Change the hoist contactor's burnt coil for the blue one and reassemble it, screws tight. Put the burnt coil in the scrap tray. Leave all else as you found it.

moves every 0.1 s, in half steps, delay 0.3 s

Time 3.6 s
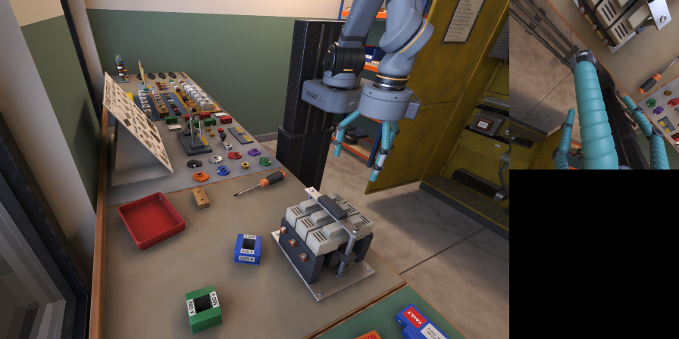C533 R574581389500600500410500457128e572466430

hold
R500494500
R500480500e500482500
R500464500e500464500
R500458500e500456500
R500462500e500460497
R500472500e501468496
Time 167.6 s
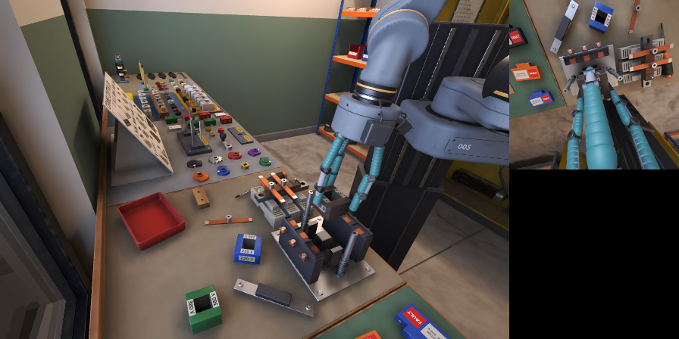C533 R544577352489599495418494557070e586456356

R399528520499492506500
R397528521499494508500
R397526521499494508500
R395526521501492508500
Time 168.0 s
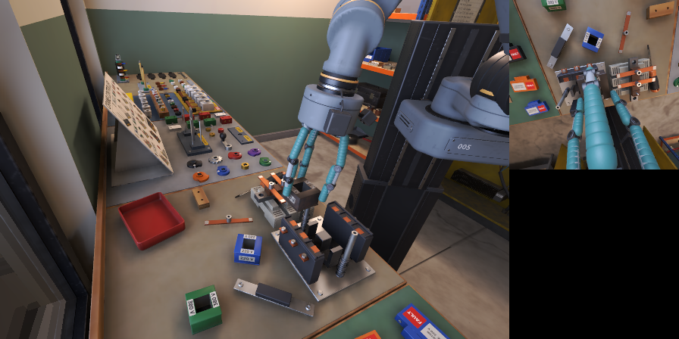C533 R527577355487599494416492553070e574459358

R395526521501492508500
R397526519499494508500
R397526519499494508500
R397526521500492510500
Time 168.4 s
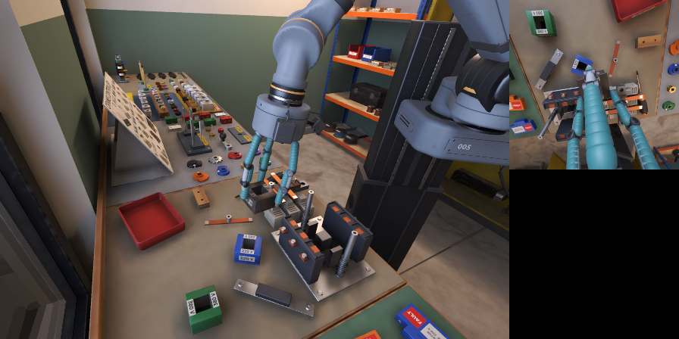C533 R505584360484599493413489548070e557468362

R397526521500492510500
R397524521499494508500
R395524521499494508500
R395526521501492508500
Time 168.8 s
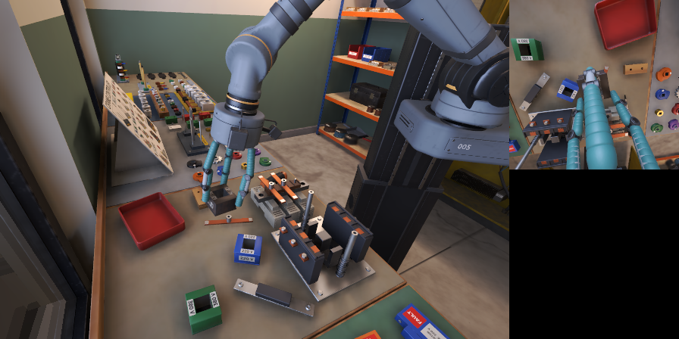C533 R483590364481598493411486544070e542479367

R397526519501494508500
R399524520498494510500
R418520515499494508500
R443516511499496506500
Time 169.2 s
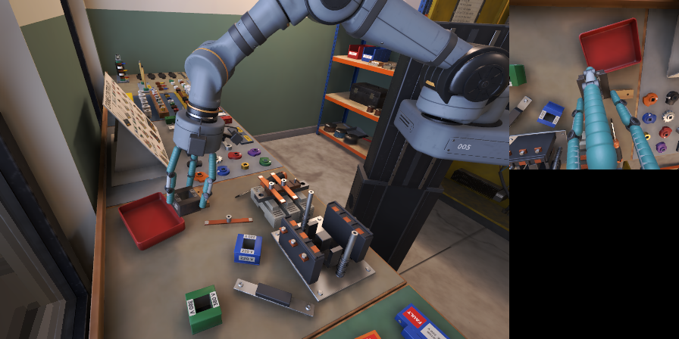C533 R461596368478597492410483539070e528494373

R471506503499498506500
R490498500
hold
hold
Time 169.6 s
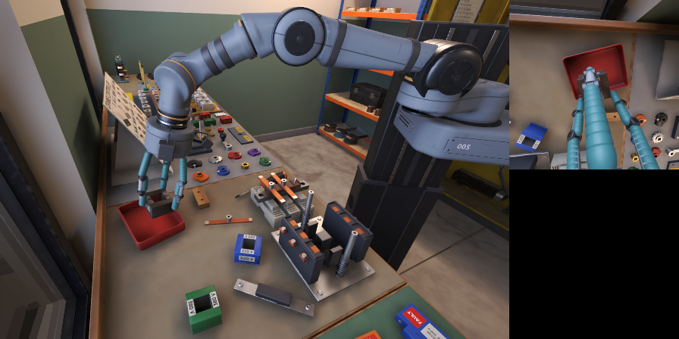C533 R444601372475596491409480536070e518510379

R491524503
R485548506
R489554504
R494540501
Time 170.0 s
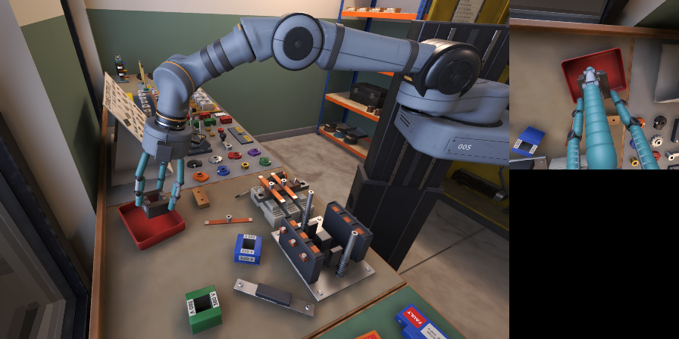C533 R443601372473596491409478535070e518511379

R500520498
hold
R500500500
hold
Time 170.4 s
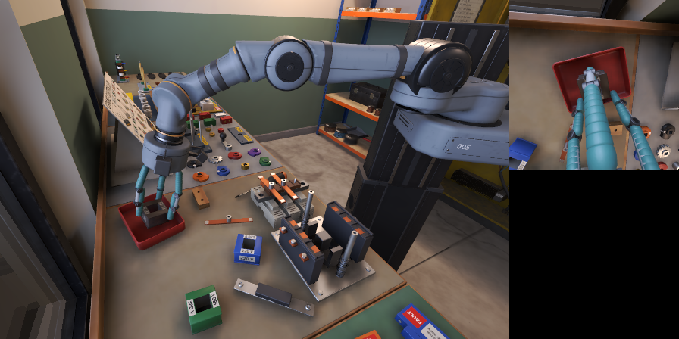C533 R441612373474596490409479536070e516521381

hold
R498502502500500502510
hold
hold
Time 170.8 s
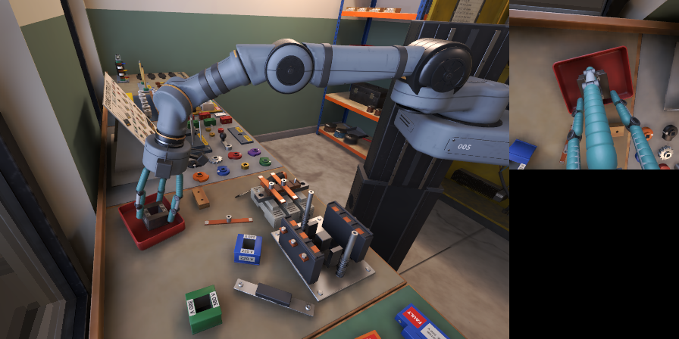C533 R441612372474596490409479535070e516522381

R500500498
R500496498
R500478498
R504458499500498498500
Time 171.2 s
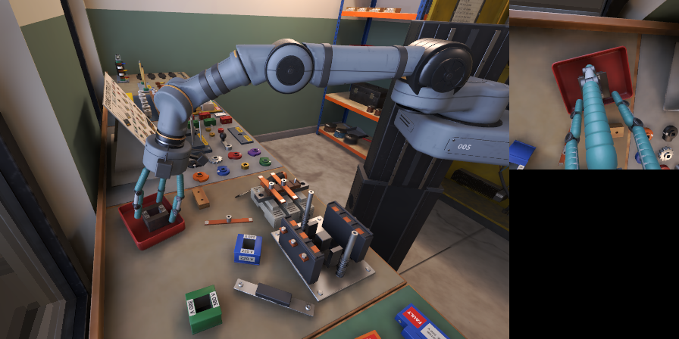C533 R441612373473596490409478535081e516522381

R519444493502492498500
R541444487505486497500
R567462473505478493500
R587484468508470491503
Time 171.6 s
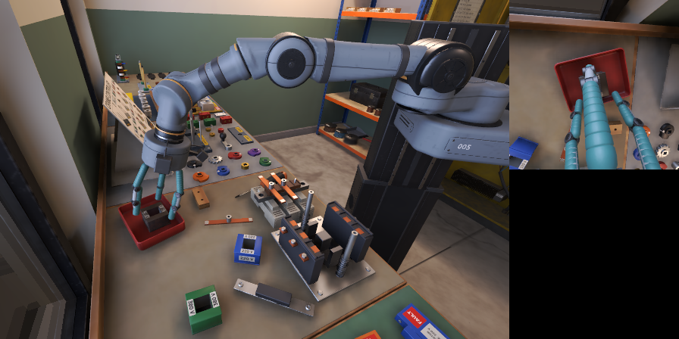C533 R441608372473596490409478535081e517518380

R597498464508466491500e537440464
R604502463506464489503e540446466
R606502461506462489500e538452468
R604502463506462489500
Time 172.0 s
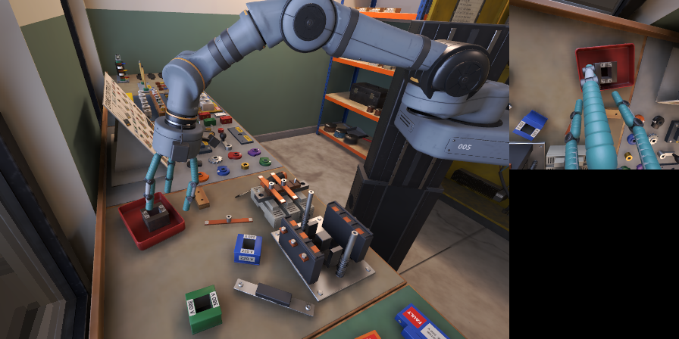C533 R454600368478597490404480520081e522501375

R604504463504462488500
R604504461502462488500
R602506462502462488503
R593508465502466490503
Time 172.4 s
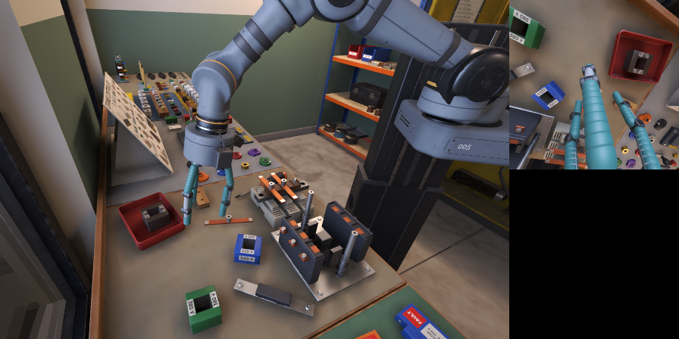C533 R476600360486598489401485492084e531490368

R565516476501476492500
R535520488501488496500
R513514496501496496500
R504506499500498498500
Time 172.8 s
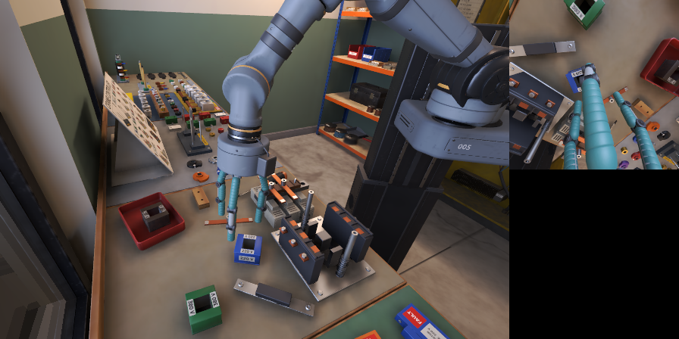C533 R497601352496599488406492466087e538483362

hold
hold
R500526498
R501550496498502500500
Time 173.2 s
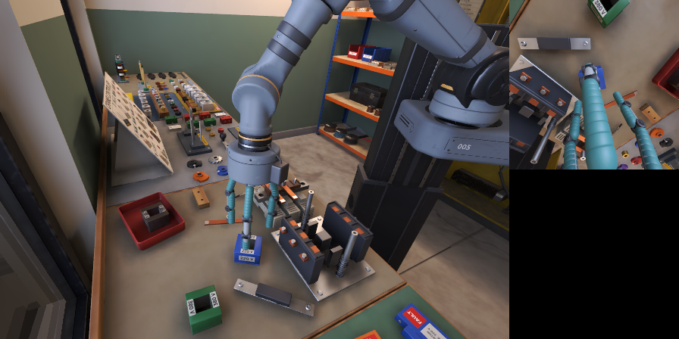C533 R501603350498599488408494460087e538483361

R501556494
R498544498
R500524500
hold
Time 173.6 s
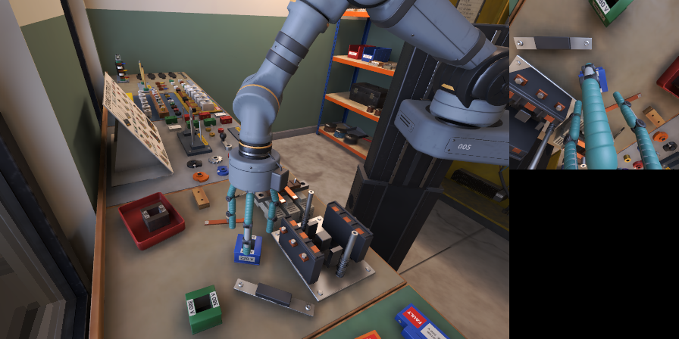C533 R502609350499599488408494461087e536487361

hold
hold
R500500500
R500500500500500500469
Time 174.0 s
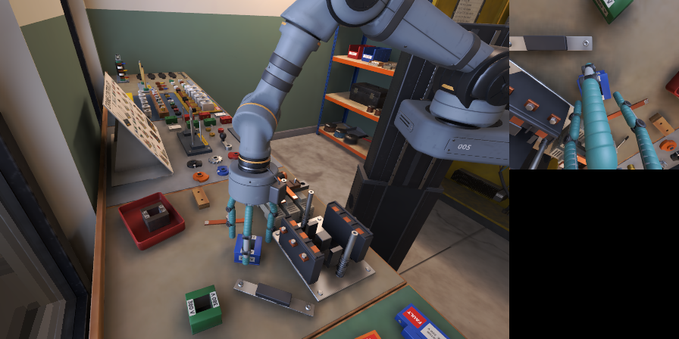C533 R502615349499599487408494461087e534492361

hold
hold
hold
hold
hold
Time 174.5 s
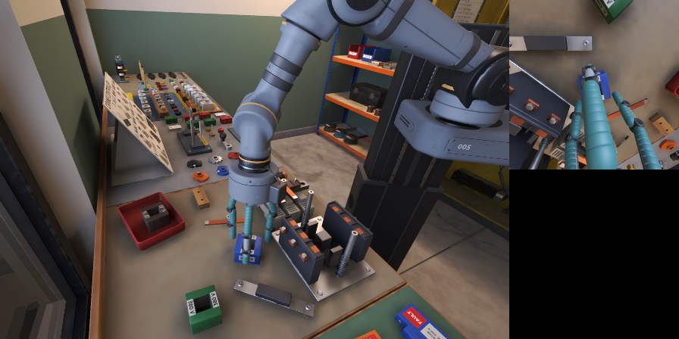C533 R502615349499599487408494461079e534492361

hold
hold
hold
hold
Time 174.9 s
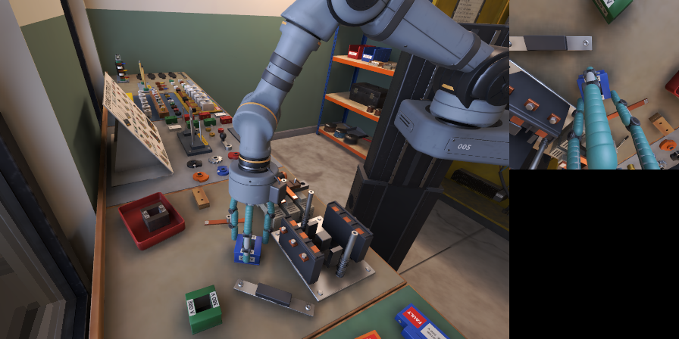C533 R502615350499599487408494461071e534492361

R500478500
R500450500
R502418500
R508400501500502500500
R522402502500514498500
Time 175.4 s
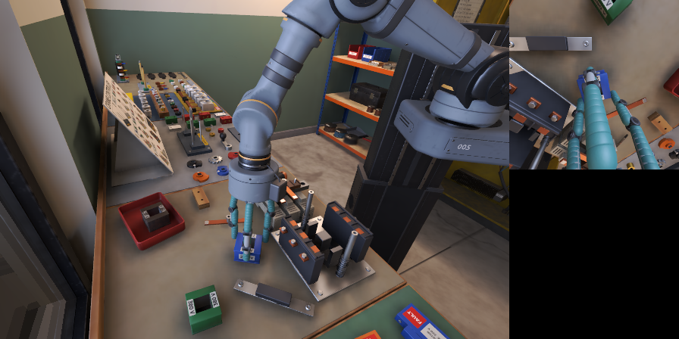C533 R501612349498599487408493461070e535490361

R538418500500526498500
R565440501502542498500
R587458502502554498500
R603470503502564498500
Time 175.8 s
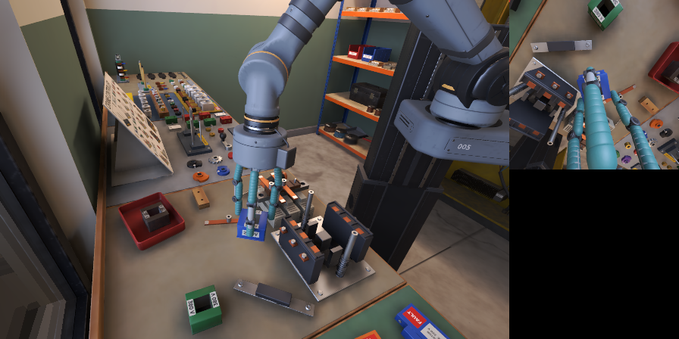C533 R505592350498599488406494468070e543476361

R609476504500568498500
R607482504498568498500
R603486503498566498500
R587502502500556500500
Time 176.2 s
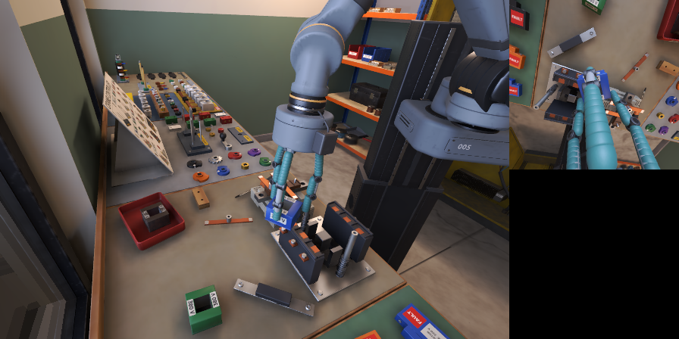C533 R523584350493599491401493508070e561464359

R567520501500542500500e541504487
R538544500498524498500e510528491
R518560501500512498500e483544493
R506556503
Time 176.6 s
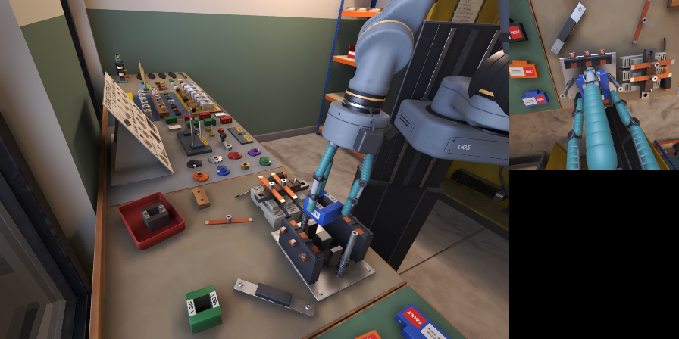C533 R543583351488599494414493550070e578457356

R502542502
R502520502
R502504500
R500498500
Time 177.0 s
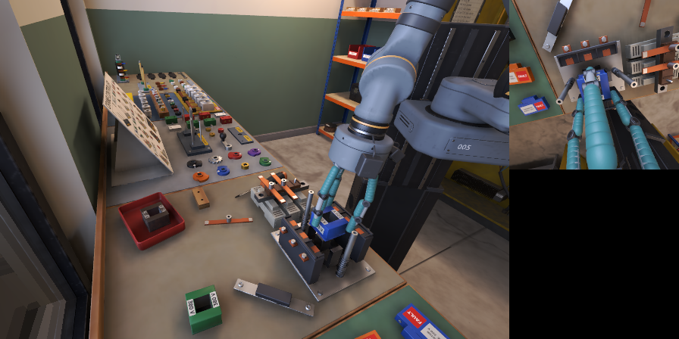C533 R546594351489599495418494557070e577465355

hold
R500500500
R500504500
R498510502
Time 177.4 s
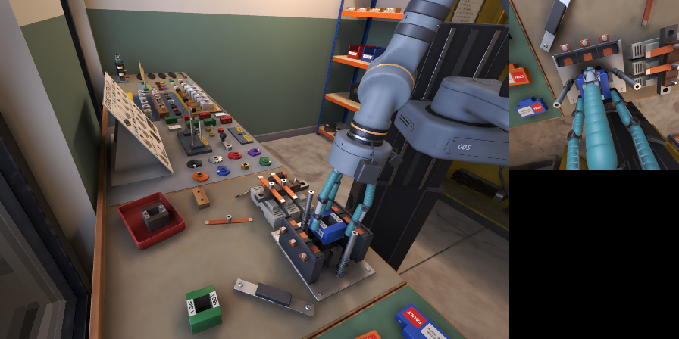C533 R547596351489599495418494557070e576468355

R498514502
R500514500
R500518500
R500522500500498502500
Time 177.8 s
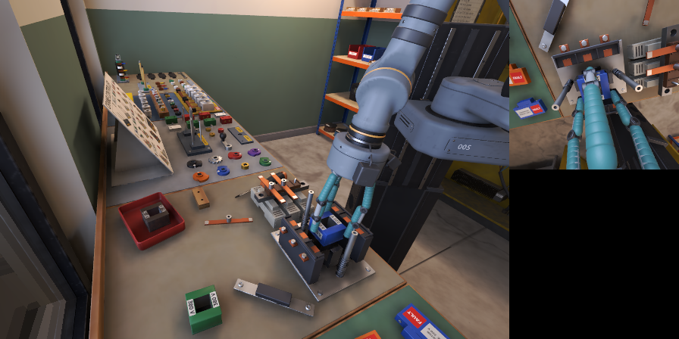C533 R546598351489599495418494557070e575469355

R502530500
R502532500
R500530500
R500522500
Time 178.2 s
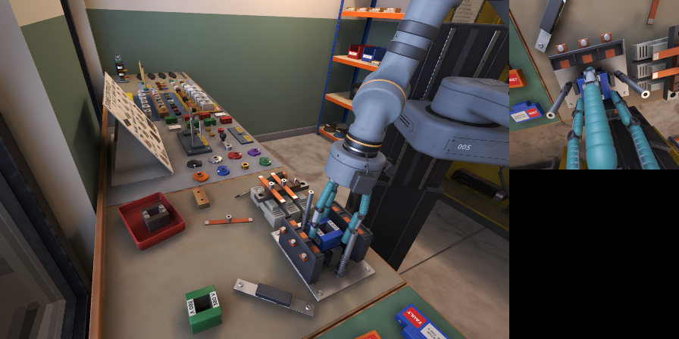C533 R546603351489599494418494556070e575474355

R500512500
hold
hold
R500502500500500500510
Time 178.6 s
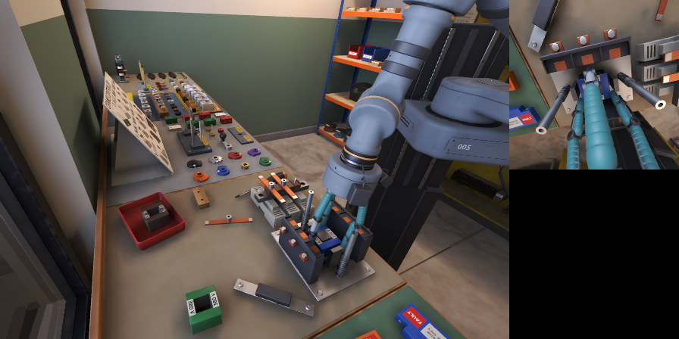C533 R546609351489599495418494556070e575480355

hold
hold
hold
R500496500
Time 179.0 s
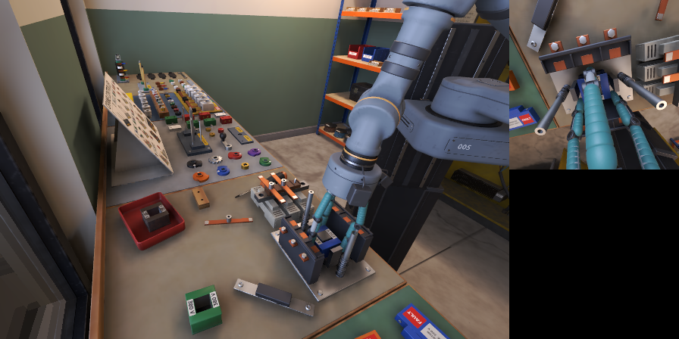C533 R546609351489599494418494556073e575480355

R500478500
R500456500
R498430502500502500500
R499414504498506498495
